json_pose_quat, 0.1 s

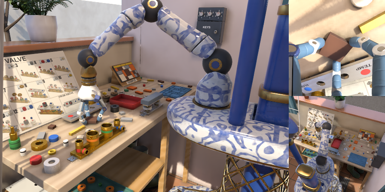R 489 272 800, 1 0 -100, 85 52 1, 52, tips 0 -33 146, 30 17 146, -30 17 146. Base. Camera -123 893 1193, 47 -82 -32, -86 -50 3
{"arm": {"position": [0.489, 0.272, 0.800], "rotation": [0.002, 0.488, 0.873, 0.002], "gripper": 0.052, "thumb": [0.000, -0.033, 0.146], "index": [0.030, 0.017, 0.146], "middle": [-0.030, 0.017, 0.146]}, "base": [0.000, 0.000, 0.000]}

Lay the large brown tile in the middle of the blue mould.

{"arm": {"position": [0.487, 0.261, 0.824], "rotation": [0.002, 0.500, 0.866, 0.002], "gripper": 0.038, "thumb": [0.000, -0.028, 0.145], "index": [0.020, 0.011, 0.144], "middle": [-0.021, 0.012, 0.144]}}
